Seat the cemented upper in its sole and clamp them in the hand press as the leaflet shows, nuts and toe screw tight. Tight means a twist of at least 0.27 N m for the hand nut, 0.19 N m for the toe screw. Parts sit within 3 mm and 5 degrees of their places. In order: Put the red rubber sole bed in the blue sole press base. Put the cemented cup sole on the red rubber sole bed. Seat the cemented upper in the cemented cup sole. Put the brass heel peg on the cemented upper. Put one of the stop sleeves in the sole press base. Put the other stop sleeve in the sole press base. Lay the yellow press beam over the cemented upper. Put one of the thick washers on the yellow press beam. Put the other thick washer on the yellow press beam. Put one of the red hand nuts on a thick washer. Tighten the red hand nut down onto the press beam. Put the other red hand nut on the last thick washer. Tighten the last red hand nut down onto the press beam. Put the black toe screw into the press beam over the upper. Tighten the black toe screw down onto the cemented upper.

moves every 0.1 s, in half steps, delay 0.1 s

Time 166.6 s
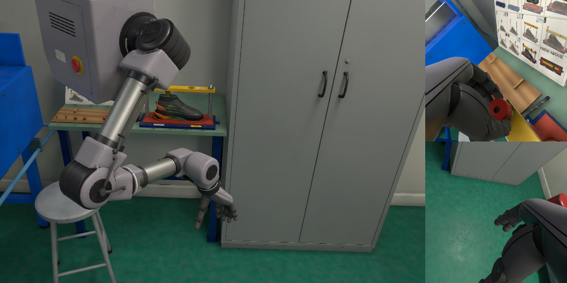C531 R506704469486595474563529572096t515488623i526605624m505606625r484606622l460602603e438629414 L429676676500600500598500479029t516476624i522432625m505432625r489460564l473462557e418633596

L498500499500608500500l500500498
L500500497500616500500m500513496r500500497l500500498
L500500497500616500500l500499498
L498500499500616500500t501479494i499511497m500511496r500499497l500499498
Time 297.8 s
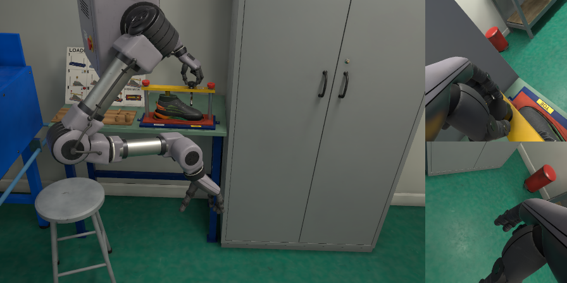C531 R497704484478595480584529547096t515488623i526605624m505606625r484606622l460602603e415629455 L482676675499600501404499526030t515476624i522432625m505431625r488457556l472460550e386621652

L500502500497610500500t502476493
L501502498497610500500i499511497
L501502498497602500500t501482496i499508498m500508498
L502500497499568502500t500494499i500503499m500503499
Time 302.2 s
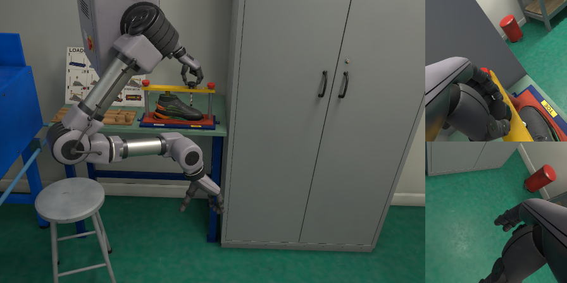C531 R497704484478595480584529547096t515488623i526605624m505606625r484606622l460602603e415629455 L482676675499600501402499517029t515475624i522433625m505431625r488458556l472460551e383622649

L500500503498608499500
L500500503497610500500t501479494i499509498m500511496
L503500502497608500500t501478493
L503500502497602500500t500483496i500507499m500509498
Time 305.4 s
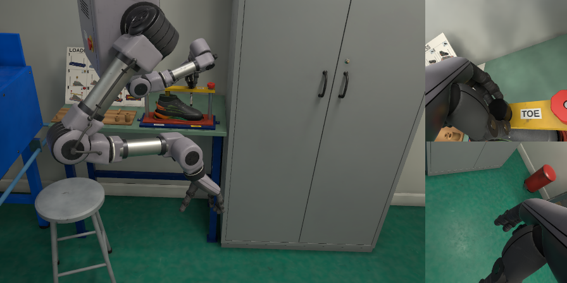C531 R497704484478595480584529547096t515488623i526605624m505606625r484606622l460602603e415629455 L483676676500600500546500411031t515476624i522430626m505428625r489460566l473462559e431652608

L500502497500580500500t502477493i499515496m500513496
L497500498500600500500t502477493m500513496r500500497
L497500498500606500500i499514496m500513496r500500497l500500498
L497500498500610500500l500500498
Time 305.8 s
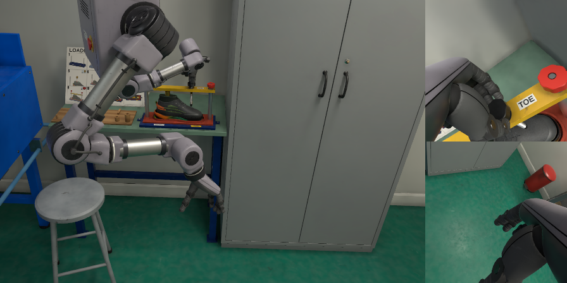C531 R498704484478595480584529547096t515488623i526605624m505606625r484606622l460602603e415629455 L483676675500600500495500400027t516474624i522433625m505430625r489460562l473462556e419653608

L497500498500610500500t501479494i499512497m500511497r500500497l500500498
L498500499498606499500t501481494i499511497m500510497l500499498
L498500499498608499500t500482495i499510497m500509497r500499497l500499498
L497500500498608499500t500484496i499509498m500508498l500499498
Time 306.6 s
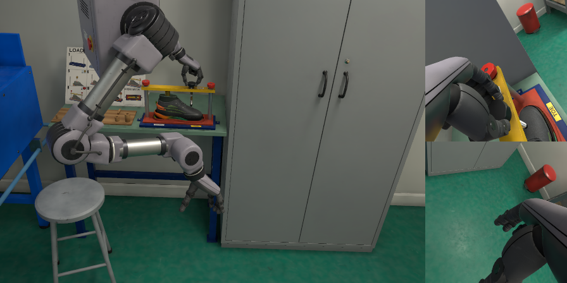C531 R497704484478595480584529547096t515488623i526605624m505606625r484606622l460602603e415629455 L482677675499600501400499500028t515475624i522433625m505431625r488458556l472460551e383625646

L499500504498606499500t500484496m500507498
L499500504498608499500t500483495i499508498r500499500
L500500503497608500500t500482495i499509498m500508497
L502500504497610500500t500482495
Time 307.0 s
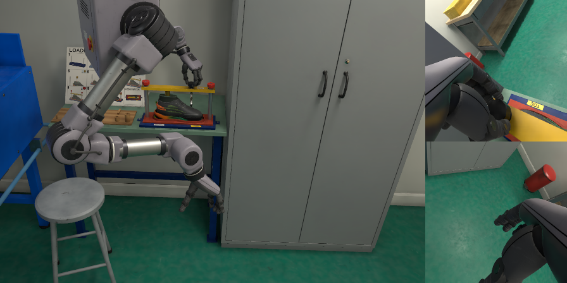C531 R497704484478595480584529547096t515488623i526605624m505606625r484606622l460602603e415629455 L482677675500600501426499567028t515475624i522433625m505431625r488457556l472460551e394623653

L503500502499602502500t500486497i499507498m500507498
L504498501500566500500t500495499i500503499m500502499
Lt500501500i500499500m500499500
L503500500499508502500
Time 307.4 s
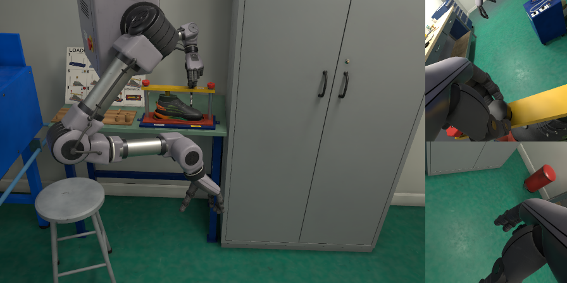C531 R497704484478595480584529547096t515488623i526605624m505606625r484606622l460602603e415629456 L482676676501600500474500597029t517476624i522432625m505431625r488457556l472460551e416631651

L503500500499496502500t499500500i500499500m500499500
L503500500500460500500t499500500i500499500m500499500
L501500498502420501500t499502500i500497500m500497500
L498500499500398500500t499506500i501492500m500493501r500501503l500501502
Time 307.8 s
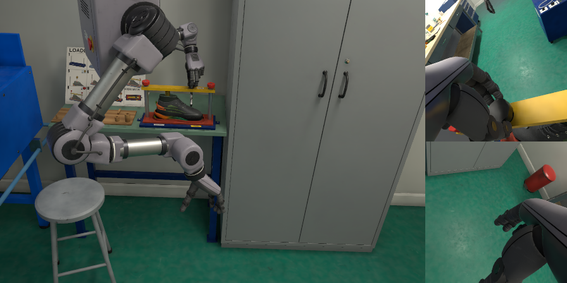C531 R498704484478595480584529547096t515488623i526605624m505606625r484606622l460602603e415629455 L482677676500600501458499591033t516478624i523430625m505429625r488457556l472460551e414631651

L500500497500394497500t499507500i501491500r500502506l501502505
L501500498500392497500t500504500i501495500m500496500r500503507l501502506
L502500497500392497500t500501500r500502506l500501505
L502500497500394497500i500501500r500501504l500500504
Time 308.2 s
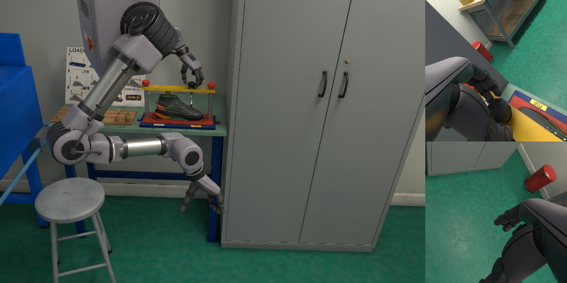C531 R497704484478595480584529547096t515488623i526605624m505606625r484606622l460602603e415629455 L482677675498600500408498538046t515484624i523422625m505423625r489460562l473462556e391622653

L504498495500394497500r500500503
L502498497501392498500
L504500498502394497500
L502502501503394500500
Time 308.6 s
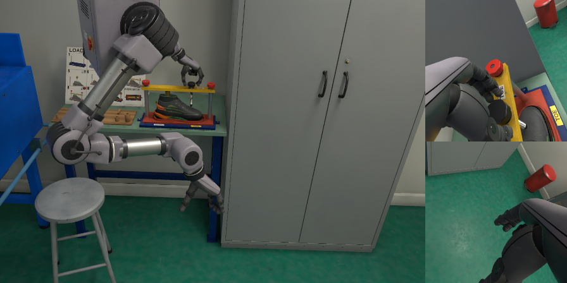C531 R497704484478595480584529547096t515488623i526605624m505606625r484606622l460602603e415629455 L483676675499600499406499465046t515484624i523423625m505423625r489460566l473462559e383628643

L502500501503392500500
L503500502502392501500
L503500500502392501500
L502500501500390503500
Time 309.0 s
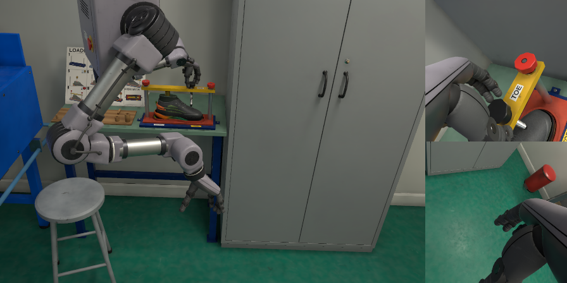C531 R497704484478595479584529547096t515488623i526605624m505606625r484606622l460602603e415629456 L483677675501600499454500411046t515484624i523423625m505423625r489460566l473462559e398648620

L500500500500390503500t500498500i500502500m500502500
L502500501500392503500t500495500i500505500m500505500
L502500501500400503500t500492500i499508500m500508500
L502498501502434504500t500495500i500505500m500505500
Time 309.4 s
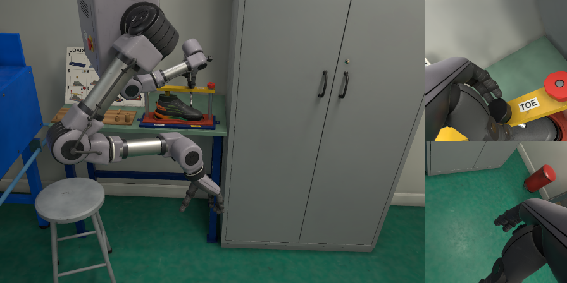C531 R497704484478595480584529547096t515488623i526605624m505606625r484606622l460602603e415629456 L483677675501600499528499404040t515481624i523426625m505426625r489460566l473462559e423653608

L500498500t500496500i500505500m500505500
Lt500496500i500504500m500499500
Lt500497499i500503499m500503499
L500502497500506500500t501485496i499508498m500509497r500500498l500500498
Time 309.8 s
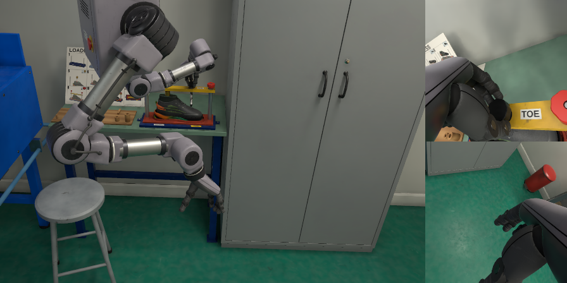C531 R497704484478595480584529547096t515488623i526605624m505606625r484606622l460602603e415629455 L483676676500600500546500411032t515476625i523430626m505428626r489460566l473462559e431652608

L500502497500540500500t502475492i499514496m500515495r500500497
L498500499500580500500t503473491i499515496m500515495l500500497
L497500498500602500500i499515496m500516494r500500497
L497500498500608500500t502475492i499514496m500515495r500500497l500500498
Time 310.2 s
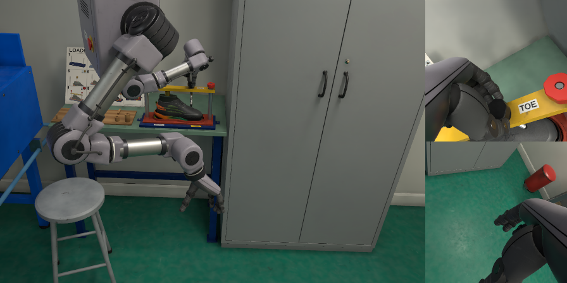C531 R498704484478595480584529547096t515488623i526605624m505606625r484606622l460602603e415629455 L483677675500600500513500401027t516473624i522432625m505430625r489460563l473462557e424653608

L498500499500608500500t501477492i499513496m500513495l500500498
L498500499500606500500t500478493i499511497m500512496r500500497l500500498
L498500499498608499500t500480494i499510497m500510496l500499498
L498500499498608499500t500482495i499509498m500509497r500499497l500499498
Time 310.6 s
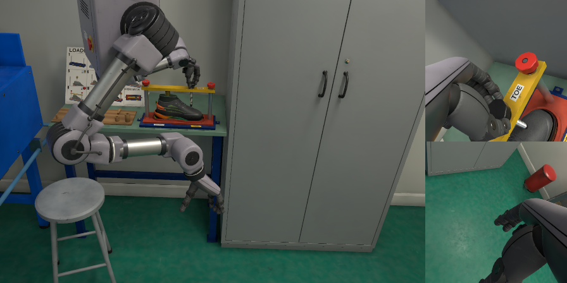C531 R497704484478595480584529547096t515488623i526605624m505606625r484606622l460602603e415629455 L483677675499600500449500414027t516474624i522433625m505431625r489460560l473462555e401649618

L497500500498608499500i499508498l500499498
L497500500498608499500t500483495r500499498l500499498
L497500500498608499500r500499499
L499500502498606499500t500484496i500507499m500508498r500499499l500499499
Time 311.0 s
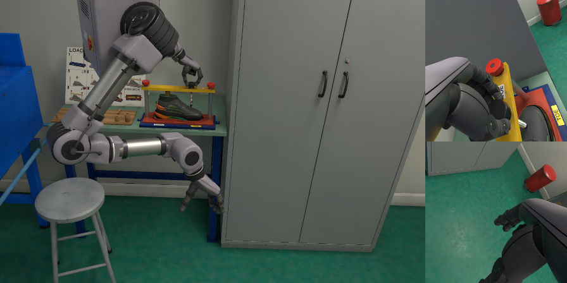C531 R497704484478595480584529547096t515488623i526605624m505606625r484606622l460602603e415629455 L483677675499600501402499481028t516475624i522433625m505431625r488459557l472461552e383630641

L499500502498606499500t500483495i500508498r500499499
L500500503498606499500t500481495m500509497r500499499
L500500503498606499500
L500500503498610499500
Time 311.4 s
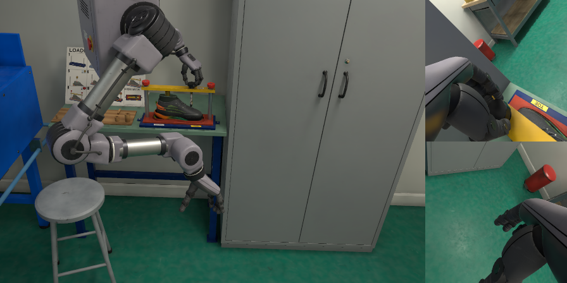C531 R497704484478595480584529547096t515488623i526605624m505606625r484606622l460602603e415629455 L482677675499600501415499552028t516475624i522433625m505431625r488457556l472460551e389622653

L502500504497610500500
L503500502499602502500t499486497i500506499m500507498
L504498501499568502500t500496499i500502499m500503499
Lt500501500i500500499m500499500
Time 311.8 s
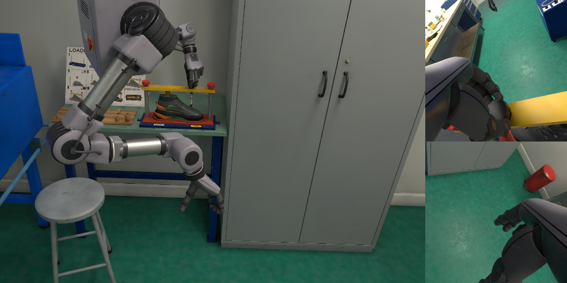C531 R497704484478595480584529547096t515488623i526605624m505606625r484606622l460602603e415629456 L482677676500600500469500595028t516475624i522432625m505431625r488457556l472460551e412630651

L504500498500508500500i500499500
L503500500500496500500t499500500m500499500
L503500500500460500500t499500500i500499501m500499500
L501500498500420500500t499502500i500497500m500497500
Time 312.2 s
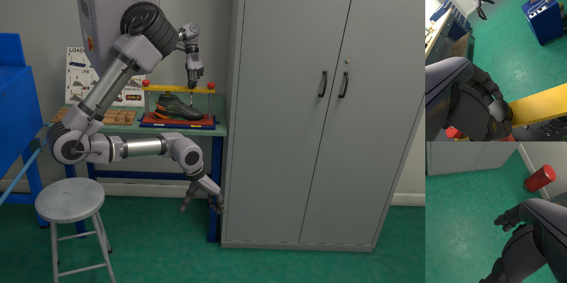C531 R497704484478595480584529547096t515488623i526605624m505606625r484606622l460602603e415629455 L482677675500600500472500596033t517478624i522431625m505430625r488457556l472460551e417631650

L497500498500398500500t499506500i501493500m500493500r500501503l500501502
L500500497500394500500t499507500i501492500m500494500r500501505l501502505
L502500497500392497500t499505500i500495500r500501505l501502506
L502500497500392497500t500501500r500501506l500501505
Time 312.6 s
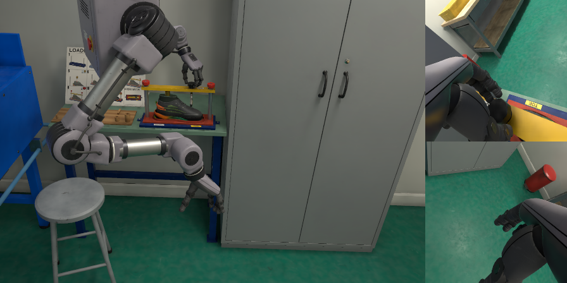C531 R497704484478595480584529547096t515488623i526605624m505606625r484606622l460602603e415629455 L482677675498600501417498556045t515484624i523423625m505423625r488458559l473461554e396625653

L501500496500392497500r500501505l500501503
L502500497501396496500t500499500r500501504l500500502
L504500498502396497500
L503500500501392498500l500500501
